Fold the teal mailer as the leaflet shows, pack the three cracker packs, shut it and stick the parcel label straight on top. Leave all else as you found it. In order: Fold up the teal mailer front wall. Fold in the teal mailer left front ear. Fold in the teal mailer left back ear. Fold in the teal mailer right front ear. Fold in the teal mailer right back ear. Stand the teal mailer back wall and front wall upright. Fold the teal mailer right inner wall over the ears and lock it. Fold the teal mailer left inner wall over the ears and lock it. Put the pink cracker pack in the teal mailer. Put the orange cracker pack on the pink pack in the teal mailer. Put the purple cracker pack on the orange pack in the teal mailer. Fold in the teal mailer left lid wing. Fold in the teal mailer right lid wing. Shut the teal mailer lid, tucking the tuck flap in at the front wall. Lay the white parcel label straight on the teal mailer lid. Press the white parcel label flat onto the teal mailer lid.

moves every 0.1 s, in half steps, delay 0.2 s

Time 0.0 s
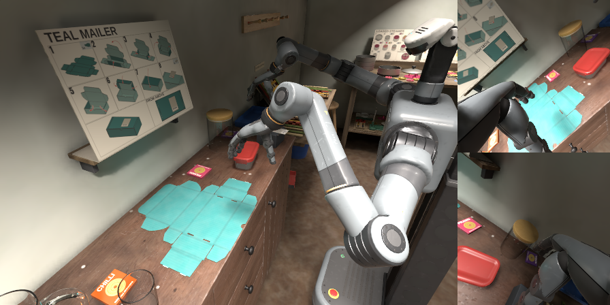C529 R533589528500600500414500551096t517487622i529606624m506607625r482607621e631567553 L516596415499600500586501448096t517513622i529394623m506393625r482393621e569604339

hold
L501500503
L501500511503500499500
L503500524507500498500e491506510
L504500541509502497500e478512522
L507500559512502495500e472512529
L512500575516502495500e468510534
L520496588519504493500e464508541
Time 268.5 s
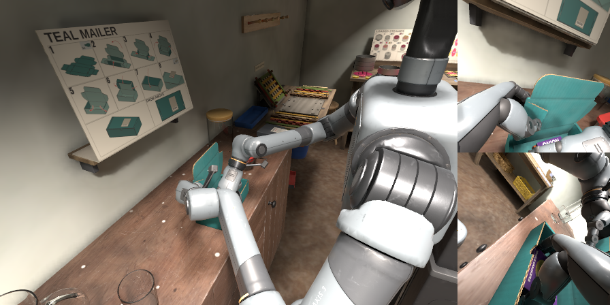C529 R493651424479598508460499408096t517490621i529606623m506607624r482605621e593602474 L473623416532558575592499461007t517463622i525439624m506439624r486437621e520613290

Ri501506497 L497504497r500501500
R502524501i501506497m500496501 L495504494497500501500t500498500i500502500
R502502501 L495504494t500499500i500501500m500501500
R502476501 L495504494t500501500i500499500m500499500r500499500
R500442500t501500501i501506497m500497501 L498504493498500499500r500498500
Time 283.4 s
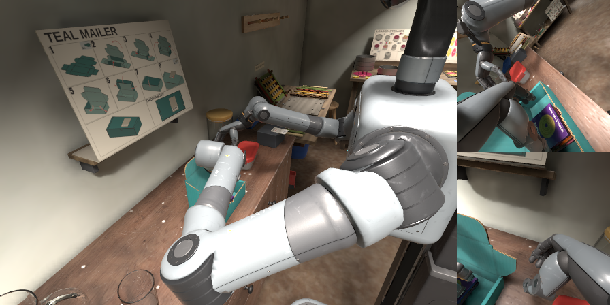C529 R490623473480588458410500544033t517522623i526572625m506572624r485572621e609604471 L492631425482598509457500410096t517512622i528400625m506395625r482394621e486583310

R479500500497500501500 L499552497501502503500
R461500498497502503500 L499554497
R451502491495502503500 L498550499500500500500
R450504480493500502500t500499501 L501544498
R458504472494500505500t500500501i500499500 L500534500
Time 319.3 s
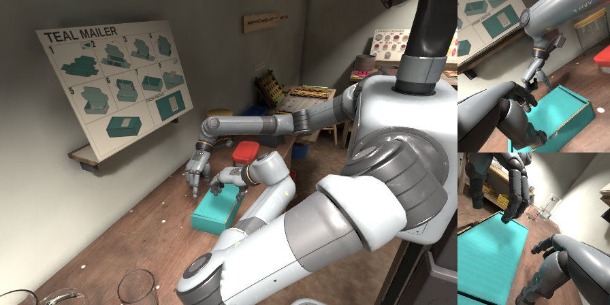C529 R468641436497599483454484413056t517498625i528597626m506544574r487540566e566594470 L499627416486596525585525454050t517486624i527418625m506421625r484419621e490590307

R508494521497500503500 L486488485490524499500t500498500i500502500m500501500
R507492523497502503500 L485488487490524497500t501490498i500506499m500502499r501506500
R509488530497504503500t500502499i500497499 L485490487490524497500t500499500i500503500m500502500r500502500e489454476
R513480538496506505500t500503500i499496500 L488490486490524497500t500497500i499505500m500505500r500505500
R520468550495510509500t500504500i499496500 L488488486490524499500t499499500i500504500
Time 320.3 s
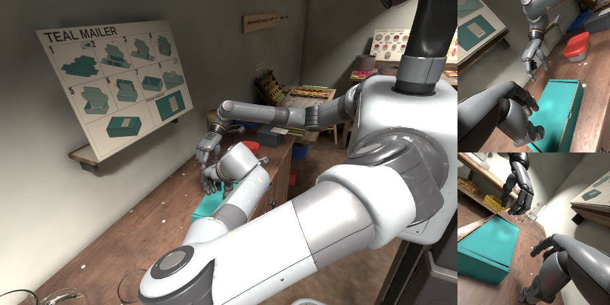C529 R475630457484596476446471421041t517507624i527585626m506544574r487540566e581593477 L492622408497600509553509416028t517476623i525432625m506431624r486432621e486569293

R576480560493528510500 L491492489492518498500t500497500m500503500
R586486552493530508500t500499499i500500499 L492492491494514498500t500497500
R589490549493530508500i500498500 L497496495496508499500i500503500
R591494550491530508500t501509499i499490499m500500498r500500498 L499498497t501492498i500505498m500503499
R591496550491532508500t500503500i500498500m500499500r500500501 Lt499500500i500501500m500501500
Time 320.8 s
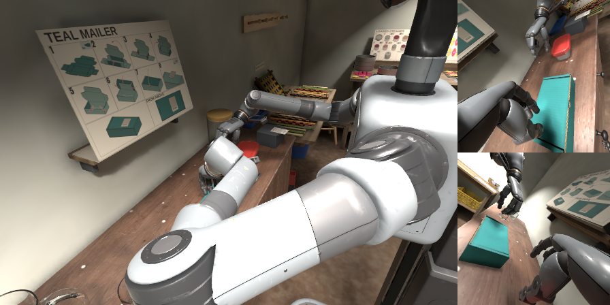C529 R490622474469592475433461437041t516507624i527585625m506544575r487540567e608591481 L489620405499600502537502407019t517472623i525437625m506436624r486436621e485560291

R591496550493532508500t500506500i499495499m500500499r500501500 Lt500500501i500498500m500499500
R592494548493530508500t500512499i499489498m500500498r500500498
R592496548493530510500t500503500i500498500m500500501r500500501e587500444 Lm500499500
R591500550494532513500t500502500i500497500m500500501r500499500
R591504550495532515500t500497500i500503501m500500502r500500501
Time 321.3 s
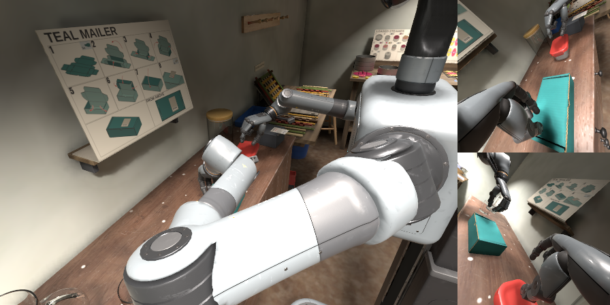C529 R517619489454587481421450464028t517515623i526576624m506544573r487541566e637590471 L489620404499600501535501406016t517470624i525438624m506437624r486436621e485560291

R594506548496530518500i500501501
R592508548498530518500t500501501i500500501
R592510548498532518500t500504500i500497500e530528417
R592512548498532520500t500502501i500497500e521528421
R590512547498530520500t500503499i500496499e508530427
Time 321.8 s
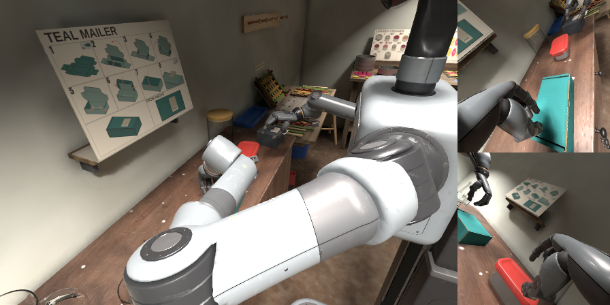C529 R541619503438578495423437490026t517517623i526575625m506544575r487540566e654595450 L489620404499600501535501406016t517470624i525437624m506437624r486436621e485560291

R587514549500528519500t500508499i499491498m500500498r500500498e497530436
R584518552500528519500t500501500i500499500m500501500r500500501e488530450
R582522553501528517500t500506499i499495499m500500499r500500499
R577526556501524517500t500499501i500502501m500500501r500500501
R570530558502522515500t500503500i500497500 L500500500
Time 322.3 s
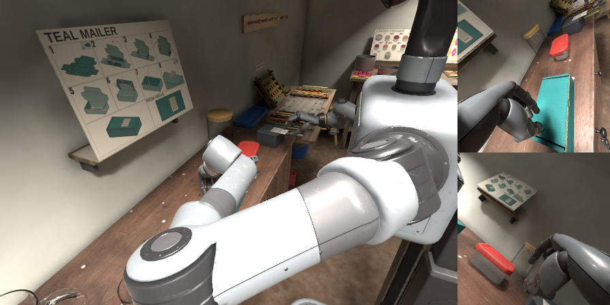C529 R563622515426566512434425509016t517523623i525568624m506544574r487540565e656603432 L489620404499600501535501406016t517470624i525437624m506437624r486436621e485560291

R550532555500520513500t501510498i499491498m500500498r500500498
R526530550501516509500t500501500i500500501m500500501r500500501e474518517
R502524540503510505500t500504500i500498500m500500499r500500499e476512522
R488518530501506503500t499496501i500505501m500500501r500500502e479510521
R489512515e488506511
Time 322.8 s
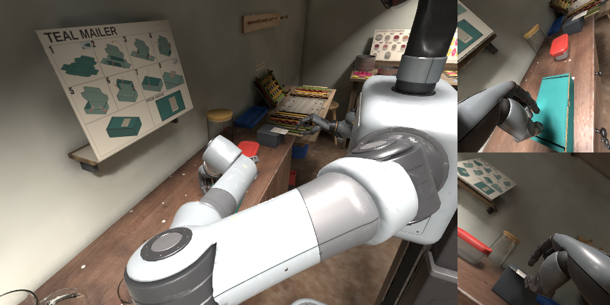C529 R581629531422555529449417521007t517529622i525562623m506544574r487540565e648611431 L489620404499600501535501406016t517470624i525437624m506437624r486436621e485560291

R494504505500502500500m500500501e497502501
hold
hold
R501500498
hold
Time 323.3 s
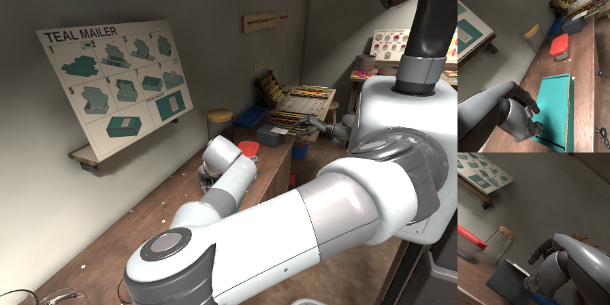C529 R579632537422553532452415522013t517526623i525567624m506544575r487540567e645612434 L489620404499600501535501406016t517470624i525437624m506437624r486436621e485560291

R501498498 L501498498
L503498497
R503498499
hold
hold
hold
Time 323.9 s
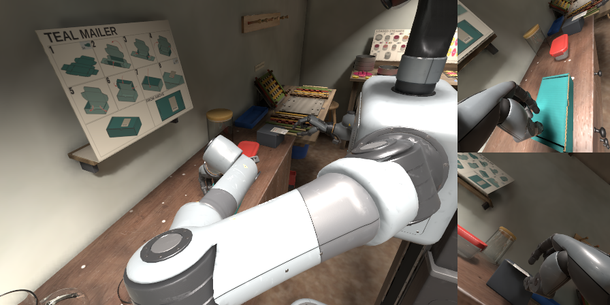C529 R579632536422553532452415522013t517526623i525567625m506544575r487540567e645612433 L489620404499600501535501406016t517470624i525437624m506437624r486436621e485560290

R479510508
R461518517
R459516518
R466508514
R474502511
R479500508
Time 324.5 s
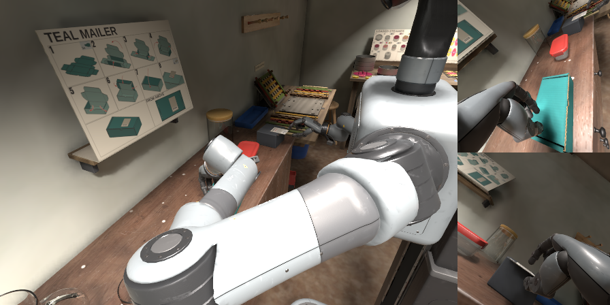C529 R574635538422553532452415522013t517526623i525567625m506544575r487540567e641614437 L489620404499600501535501406016t517470624i525437624m506437624r486436621e485560290

hold
hold
R500498500
Rt500505500i500497500
hold
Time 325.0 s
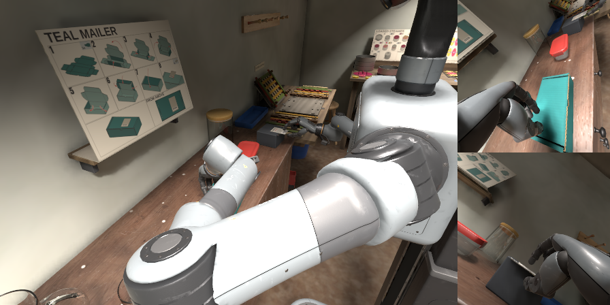C529 R568635541422553532452415522013t517526623i525567625m506544575r487540567e639614439 L489620404499600501535501406016t517470624i525437624m506437624r486436621e485560290

R500500500i499497500
Rt500504500i499496500
hold
Rt500503500i500496500
Rt500503500i500496500
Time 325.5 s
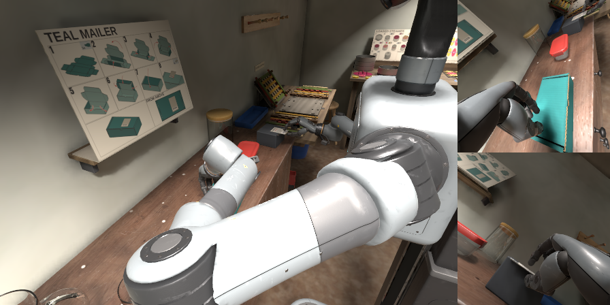C529 R568635541422553532452415522007t517531623i525564625m506544575r487540567e639614439 L489620404499600501535501406016t517470624i525437624m506437624r486436621e485560290

Rt500503500i500496500
Rt500503500i500496500
Rt500504500i500496500
Ri500496500
Rt500504500i500495500
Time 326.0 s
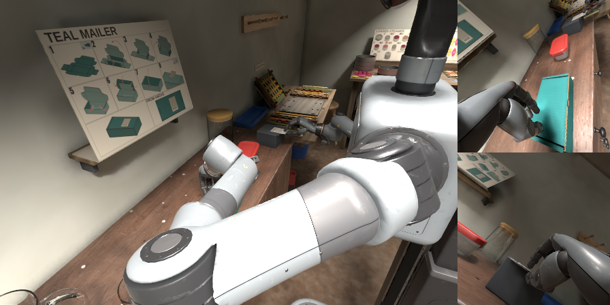C529 R568635541422553532452415522000t517536623i524557625m506544575r487540567e639614439 L489620404499600501535501406016t517470624i525437624m506437624r486436621e485560290

Rt500504500i500501500
Rt500505500i500501500
Rt501503499i500495498r500500499
Rt501505498i499489497m500500497r500500497
Rt501508497i499485495
